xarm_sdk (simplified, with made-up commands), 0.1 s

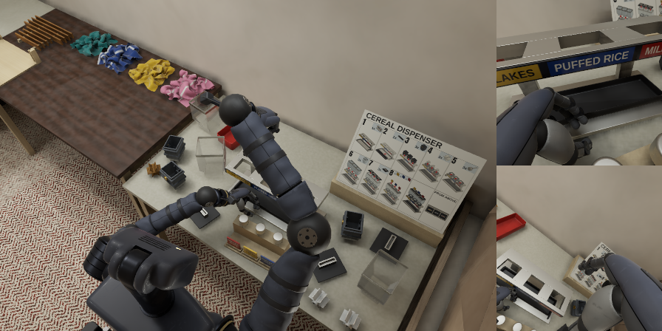R 525 36 548, 0 0 -100, 100 0 0, 96, tips 15 -12 123, 24 105 124, 6 106 125, -10 40 68, -22 39 63. L 567 104 60, 7 -52 -85, -100 -4 -6, 21, tips 15 -29 124, 23 -64 125, 6 -65 125, -10 -40 66, -22 -39 60. Base. Camera -66 -384 1337, 49 38 -78, 57 -82 -5
right.set_servo_cartesian([524.9, 35.5, 548.4, 179.9, 0.0, 89.9])
right.set_gripper_position(850)
right.move_thumb(15.1, -12.3, 123.0)
right.move_index(24.0, 105.4, 124.4)
right.move_middle(5.9, 106.4, 125.3)
right.move_ring(-9.8, 40.5, 68.5)
right.move_little(-21.6, 39.1, 62.6)
left.set_servo_cartesian([566.5, 104.0, 59.8, -176.3, -31.7, -89.7])
left.set_gripper_position(184)
left.move_thumb(14.9, -28.7, 124.2)
left.move_index(23.3, -64.2, 125.4)
left.move_middle(6.2, -64.9, 125.5)
left.move_ring(-9.8, -40.0, 66.1)
left.move_little(-21.7, -38.7, 59.7)
base.move(0.0, 0.0, 0.0)

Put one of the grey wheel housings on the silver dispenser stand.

right.set_servo_cartesian([528.5, 30.6, 541.7, 179.9, 0.0, 88.7])
right.set_gripper_position(781)
right.move_thumb(15.1, -3.3, 124.0)
right.move_index(24.0, 97.4, 125.3)
right.move_middle(5.9, 96.9, 125.3)
right.move_ring(-10.0, 40.2, 66.9)
right.move_little(-20.6, 39.2, 59.8)
left.set_servo_cartesian([565.5, 112.0, 59.6, -176.3, -31.7, -89.2])
left.set_gripper_position(187)
left.move_thumb(14.1, -28.4, 124.2)
left.move_index(23.8, -64.9, 125.4)
left.move_middle(6.2, -64.7, 125.4)
left.move_ring(-9.9, -39.9, 65.7)
left.move_little(-21.5, -38.6, 59.7)
